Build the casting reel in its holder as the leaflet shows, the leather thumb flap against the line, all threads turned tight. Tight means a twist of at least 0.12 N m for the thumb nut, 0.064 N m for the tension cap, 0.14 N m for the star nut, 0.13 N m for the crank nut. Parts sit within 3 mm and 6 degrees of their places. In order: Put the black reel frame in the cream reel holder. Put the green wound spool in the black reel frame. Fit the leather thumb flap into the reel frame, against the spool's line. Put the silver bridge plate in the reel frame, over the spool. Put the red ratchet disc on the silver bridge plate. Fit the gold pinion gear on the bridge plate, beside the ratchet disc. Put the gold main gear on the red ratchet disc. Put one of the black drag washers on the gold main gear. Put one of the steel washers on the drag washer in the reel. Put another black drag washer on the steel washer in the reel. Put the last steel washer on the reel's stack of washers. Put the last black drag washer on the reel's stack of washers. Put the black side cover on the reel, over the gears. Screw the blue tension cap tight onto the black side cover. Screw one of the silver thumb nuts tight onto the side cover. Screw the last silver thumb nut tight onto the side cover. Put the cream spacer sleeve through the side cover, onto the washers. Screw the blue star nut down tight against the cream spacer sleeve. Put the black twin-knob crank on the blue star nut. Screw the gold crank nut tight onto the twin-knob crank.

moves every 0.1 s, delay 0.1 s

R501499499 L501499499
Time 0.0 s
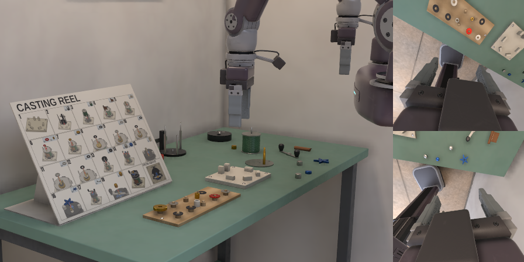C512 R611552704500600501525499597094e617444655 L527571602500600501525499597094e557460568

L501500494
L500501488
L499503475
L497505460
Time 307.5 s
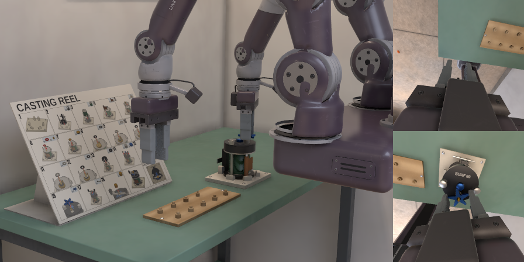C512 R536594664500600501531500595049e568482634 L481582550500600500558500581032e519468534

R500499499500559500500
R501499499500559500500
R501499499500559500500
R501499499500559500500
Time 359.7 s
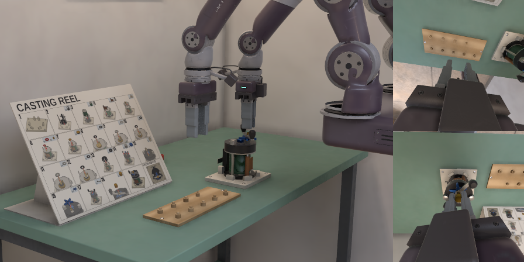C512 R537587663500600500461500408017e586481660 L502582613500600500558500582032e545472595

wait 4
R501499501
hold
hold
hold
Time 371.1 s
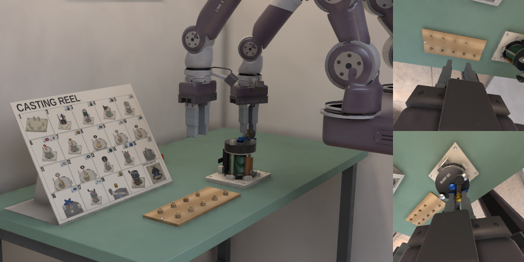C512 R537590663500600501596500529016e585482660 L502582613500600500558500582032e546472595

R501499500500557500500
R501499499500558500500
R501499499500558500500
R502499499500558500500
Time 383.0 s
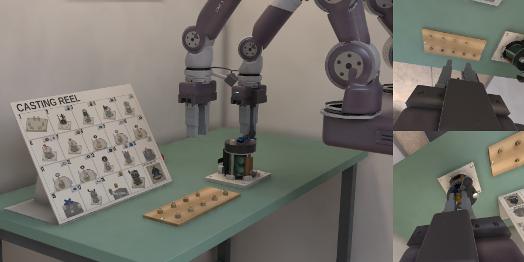C512 R537591663500600500420500441016e585483660 L502582613500600500558500582032e545472595

R501499499501558500500
R501499500500559500500
R502500500500558500500
R502500500500558500500
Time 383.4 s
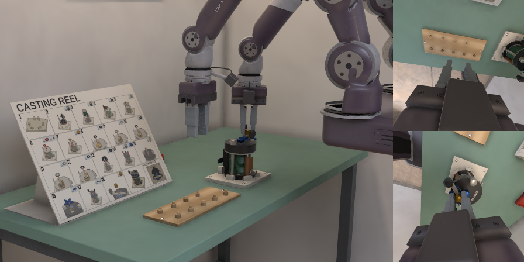C512 R537591663499600500402499520016e585482660 L502582613500600500558500582032e545472595

R502499499500558500500
R501499499500558500500
R501499499500559500500
R502499499499558500500
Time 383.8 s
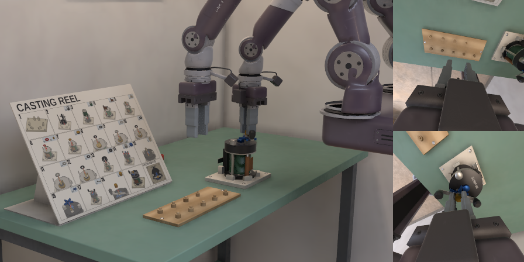C512 R537591663499600501450499587016e585482659 L502582613500600500558500582032e545472595

R502499499499557500500
R502499499499558500500
R501499499499558500500
R502499499500558500500
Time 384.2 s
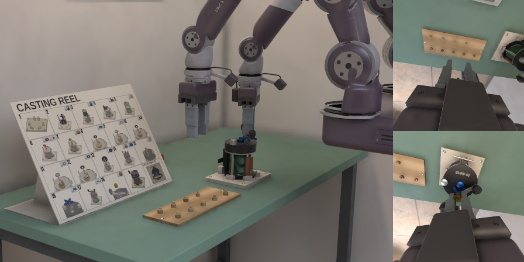C512 R537591663499600501531500595016e585482660 L502582613500600500558500582032e546472595

R502499499500558500500
R502499499499558500500
R502500499499558500500
R501500500500558500500
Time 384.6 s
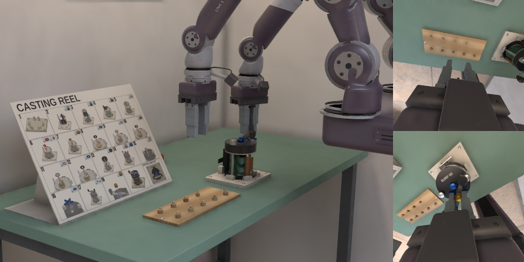C512 R537591663499600500591501541016e585482660 L502582613500600500558500582032e546472595

R501500500500558500500
R501499499500558500500
R502499499500558500500
R502500499500558500500
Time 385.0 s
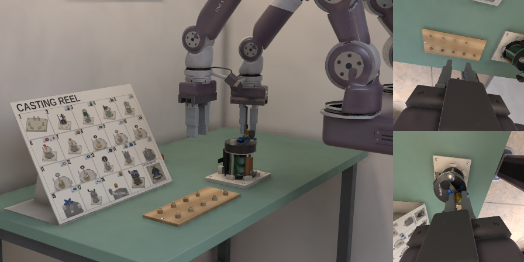C512 R537591663499600501591501459016e585482660 L502582613500600500558500582032e545472595

R502500500500558500500
R501500499500556500500
R501499499500541500500
R501499499499524500510
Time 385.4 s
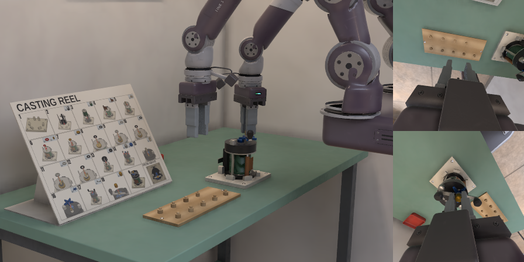C512 R537591663499600501534501406016e585482660 L502582613500600500558500582032e545472595

R501499500499511500507
R501499500500504500500
hold
hold
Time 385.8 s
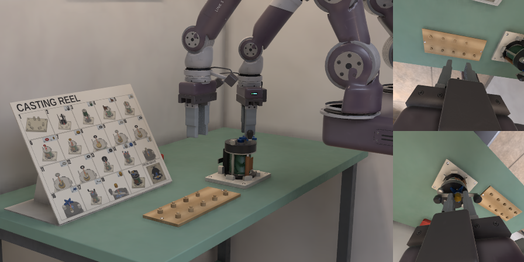C512 R537591663499600500520501402023e585482660 L502582613500600500558500582032e545472595

hold
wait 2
R502500501500476500500
R502500501500453500500
R501499501500443500500
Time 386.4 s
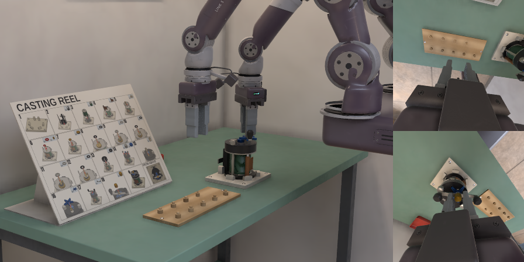C512 R537591663499600500541501409023e585483660 L502582613500600500558500582032e545472595

R501499501500443500500
R501499500499441500500
R501499500499442500500
R501499500500442500500
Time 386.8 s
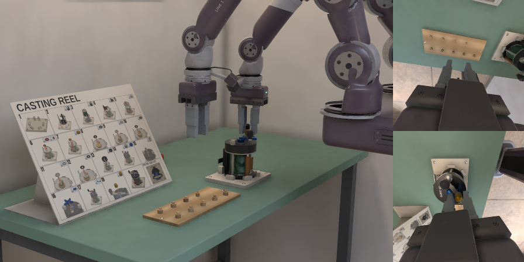C512 R537591663500600500595500469023e585483660 L502582613500600500558500582032e545472595

R502499500500442500500
R502499500500442500500
R501499500500442500500
R501499500500442500500
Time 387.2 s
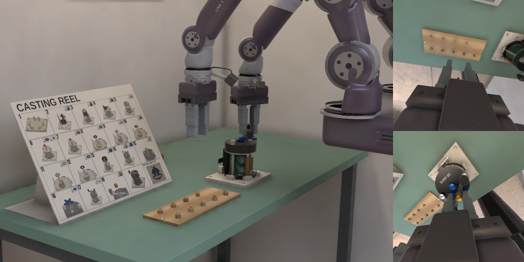C512 R537591663499600500587500550023e585483660 L502582613500600500558500582032e545472595

R501499500500442500500
R501499500499442500500
R501500500499442500500
R501500501500442500500
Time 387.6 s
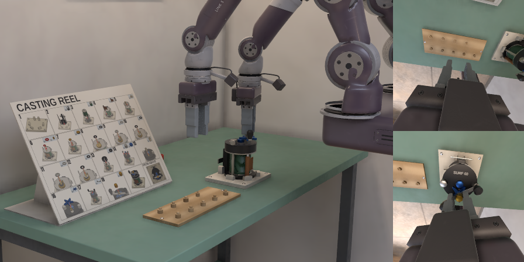C512 R537591663500600500520500598023e585483660 L502582613500600500558500582032e545472595

R502499501500442500500
R502499500500442500500
R501499500500441501500
R501499500500443501500
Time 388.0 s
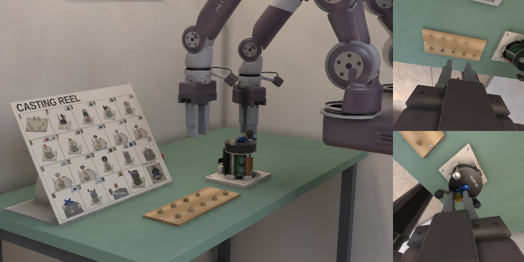C512 R537591663500600500440500580023e585483660 L502582613500600500558500582032e545472595

R501499500500443500500
R502499500500443500500
R501499500500442500500
R501499500500441500500
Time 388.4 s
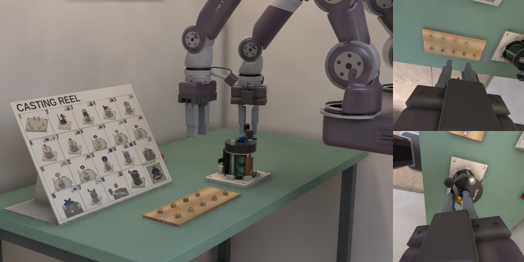C512 R537591663499600500401499510023e585483660 L502582613500600500558500582032e545472595

R501499500500442500500
R502499500500442501500
R502499500500445501500
R501500500500459500500
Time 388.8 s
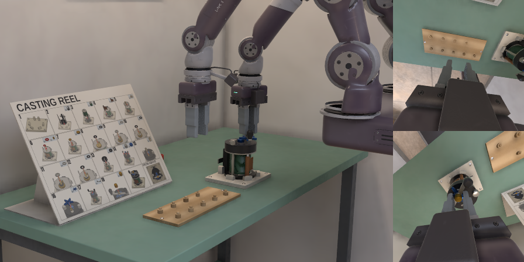C512 R537591663499600500426500433023e585483660 L502582613500600500558500582032e545472595

R501500500500475500489
R501499500500489500500
hold
R501498500500500500494
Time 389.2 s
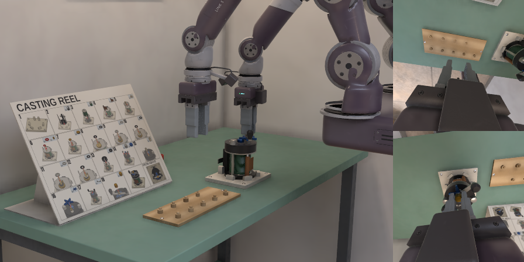C512 R537591663500600501451500413016e585483660 L502582613500600500558500582032e545472595

R501498500500501500494
hold
hold
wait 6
R501498500500523500500
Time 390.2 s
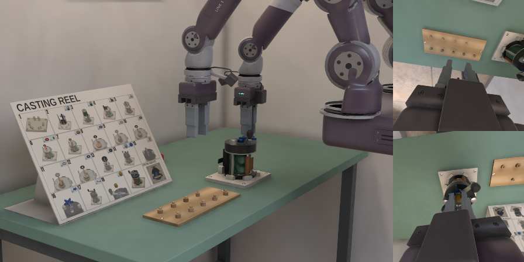C512 R537591663500600501451500413016e585483660 L502582613500600500558500582032e546472595

R501498500500546500500
R502498500500557501500
R502498500500557501500
R501498500500558500500
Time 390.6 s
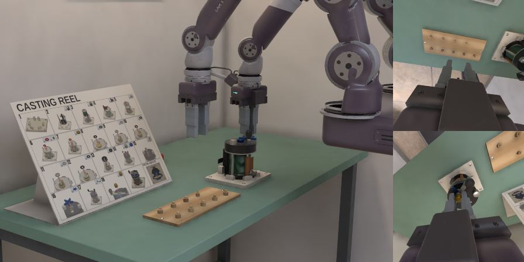C512 R537591663499600500414500449016e585483660 L502582613500600500558500582032e546472595

R501498500500559500500
R502498500500558500500
R502498500500558500500
R502498500500558500500
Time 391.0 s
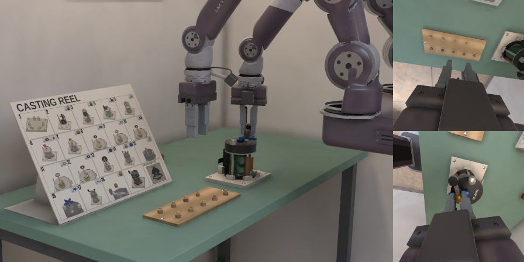C512 R537591663499600500405499530016e585483660 L502582613500600500558500582032e546472595

R502498500500558500500
R502498500500559500500
R502498500500558500500
R502498500500558500500
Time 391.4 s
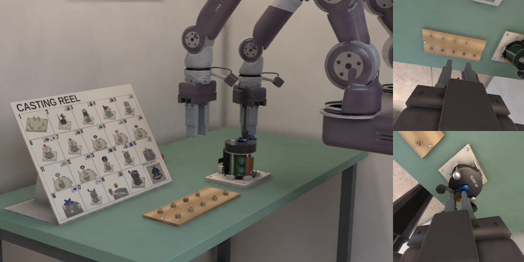C512 R537591663499600500459499591016e585483660 L502582613500600500558500582032e546472595

R502498500500558500500
R502498500500559500500
R502497500500559500500
R502498500500558500500
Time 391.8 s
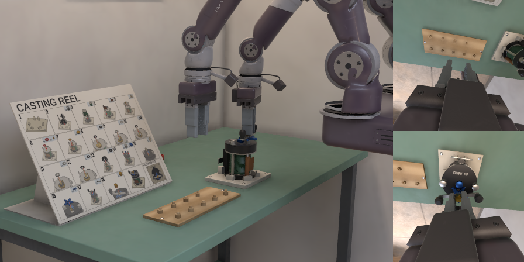C512 R537591663499600500540500591016e585483660 L502582613500600500558500582032e546472595

R501498500500558500500
R501498500500559500500
R502497500500558500500
R502498500500558500500
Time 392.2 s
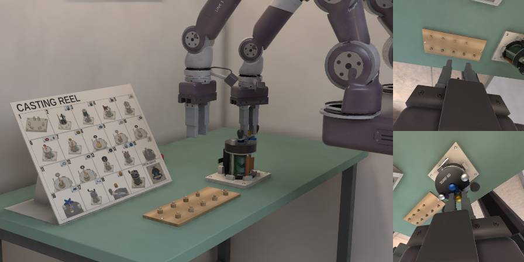C512 R537591663499600500595500531016e585483660 L502582613500600500558500582032e546472595

R502498500500559500500
R502498500500559500500
R502498500500558500500
R502499500500558500500
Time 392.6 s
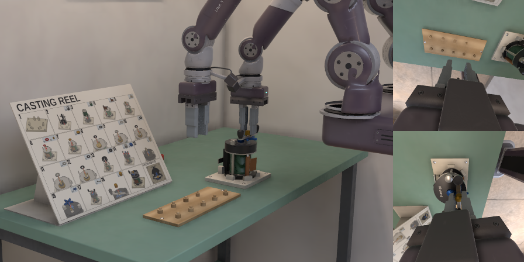C512 R537591663499600500587500450017e585483660 L502582613500600500558500582032e546472595

R502499500500556500500
R501499500500542500500
R501499500500526500500
R501499500500512500500
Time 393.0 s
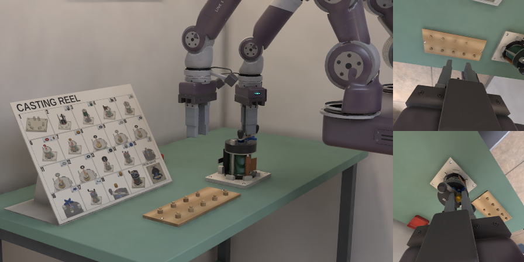C512 R538591663499600500530500405017e585482660 L502582613500600500558500582032e546472595

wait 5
R502500500
hold
hold
R501500500500500500510
R501500500500500500507
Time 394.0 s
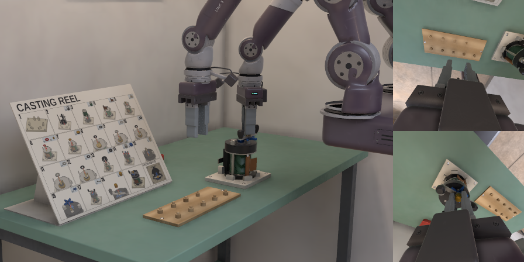C512 R537591663499600500520500402016e585482660 L502582613500600500558500582032e545472595

hold
hold
R501499499500489500500
R501499499500470500500
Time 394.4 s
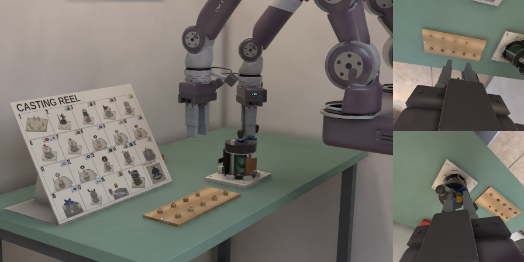C512 R537591663500600500520500402023e585483660 L502582613500600500558500582032e545472595

R501499499500455500500
R501499500500450501500
R501499500500450501500
R502499500500450500500
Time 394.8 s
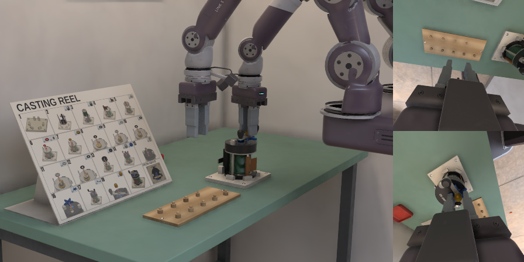C512 R537591663499600500568501427023e585483660 L502582613500600500558500582032e545472595

R502499500500449500500
R501499500500450500500
R501499500500458500500
R501500500500470500500
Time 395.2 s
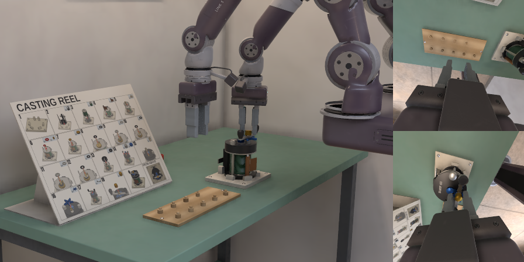C512 R537591663499600500600501491023e585483659 L502582613500600500558500582032e545472595

R501500500500484500487
hold
R501499500500499500500
hold
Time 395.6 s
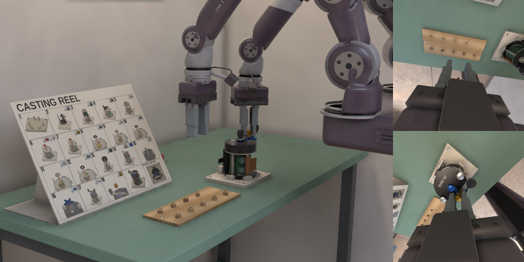C512 R537591663499600501598501520016e585483659 L502582613500600500558500582032e545472595

R501499500500511500500
R501499500500530500493
R501499500500545500500
R501498500500551500500
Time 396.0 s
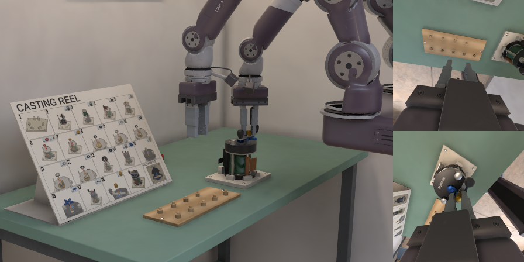C512 R537591663500600500600500502017e585483659 L502582613500600500558500582032e545472595

R501498500500552500500
R502499500500551500500
R502499500500551501500
R502499500500552500500
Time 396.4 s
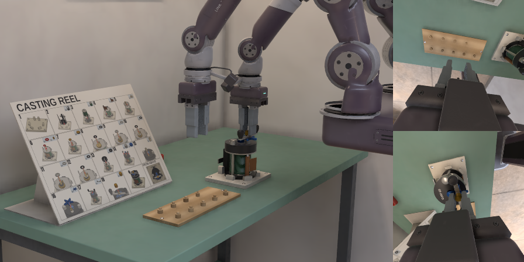C512 R537591663500600500576500435017e585483660 L502582613500600500558500582032e546472595

R503499500500543500500
R503499499500527500500
R502499499500512500500
R502499499500504499500
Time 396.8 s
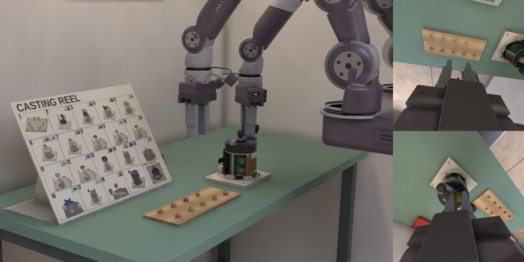C512 R537591663499600500527500404017e585483660 L502582613500600500558500582032e546472595

hold
hold
R502499499500500500510
R502499499500500500509
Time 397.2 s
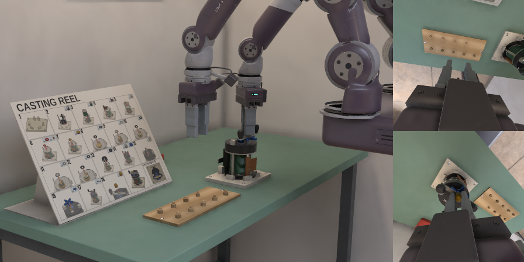C512 R537591663499600500524501403016e585483660 L502582613500600500558500582032e546472595

hold
hold
R501498501
R501492501
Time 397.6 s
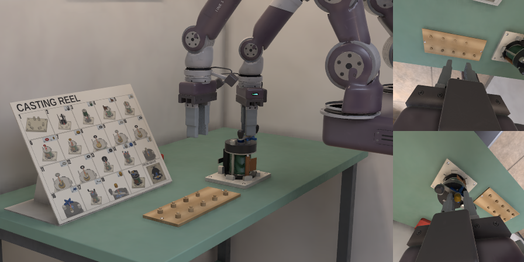C512 R537591663499600500524501403025e585483659 L502582613500600500558500582032e545472595

R502485500500498500531
R504479498500488500500
R507476496500476500500
R511480494500464500500
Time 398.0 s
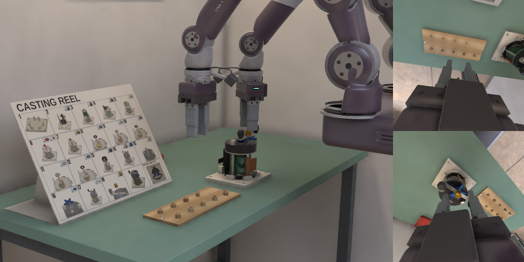C512 R538586663499600500530501405056e588480659 L502582613500600500558500582032e545472595

R515487492500456500500
R519492489500452500500
R521495487500451499500
R519501488500451499500
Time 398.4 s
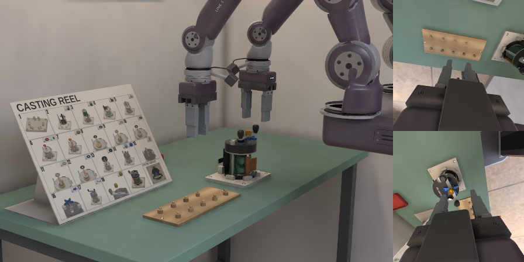C512 R543580659499600501578501438056e594474657 L502582613500600500558500582032e545472595

R515507491499452500500
R511512494499452500500
R508516496500452500500
R506520498500451500500
